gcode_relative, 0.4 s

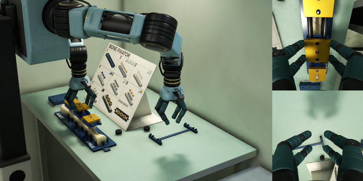R 423 -279 140, 0 1 -100, -97 23 0, 24, tips 18 -20 131, 19 21 131, -19 20 131, -19 -20 131. L 224 67 108, 1 0 -100, -100 1 -1, 46, tips 19 31 130, 19 -32 131, -19 -32 131, -19 31 131. Base. Camera -403 -1366 795, 49 79 -37, 85 -53 0

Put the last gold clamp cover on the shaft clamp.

T1 G91 G1 X0.0 Y0.0 Z0.0 A0.0 B0.0 C0.0 S25.0
T2 G91 G1 X1.0 Y0.2 Z-9.9 A0.0 B0.0 C0.0 S31.3
